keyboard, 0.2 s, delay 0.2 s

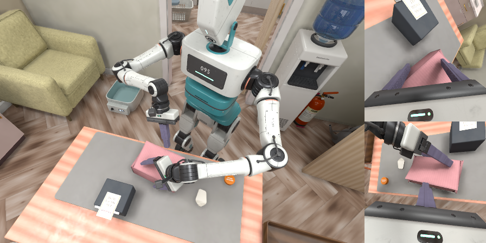R -36 724 413, 13 89 -44, -90 29 32, 0. L -106 800 306, -59 76 26, -48 -59 65, 105. Base. Camera 875, 3 80 60, 100 -4 0

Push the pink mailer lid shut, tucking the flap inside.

R> a5 f9 s11 i1 e3 j6 L> x1
